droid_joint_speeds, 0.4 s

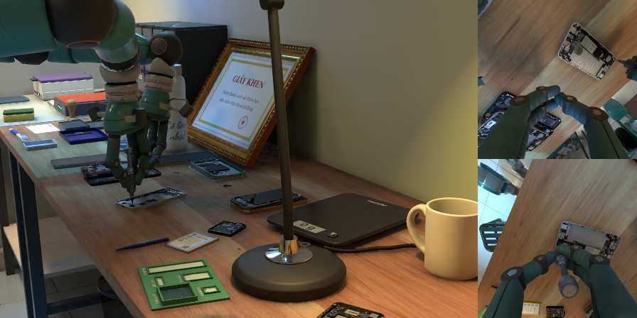R joints 115 57 -90 103 94 -75 35, 504 -114 62, 1 0 -100, 82 57 1, 3, tips 0 -10 144, 12 8 146, -12 12 145. L joints 108 27 -70 47 -81 95 -95, 581 20 56, -28 -12 -95, -70 -65 29, 0, tips 0 4 144, 12 -4 146, -12 -5 146. Torso joints 382. Base. Camera 172 -1256 391, 43 87 -25, 90 -45 -2

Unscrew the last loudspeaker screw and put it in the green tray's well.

[-0.04, 0.00, 0.03, 0.00, 0.00, -0.01, -1.27, 1.00, 0.000, 0.000, 0.000, 0.000, 0.000, 0.000, 0.000, 0.000, 0.000, -0.01, -0.01, 0.00, -0.02, 0.00, -0.01, -0.01, 1.00, 0.000, 0.000, 0.000, 0.000, 0.000, 0.000, 0.000, 0.000, 0.000, 0.005, 0.000, 0.000, 0.000]
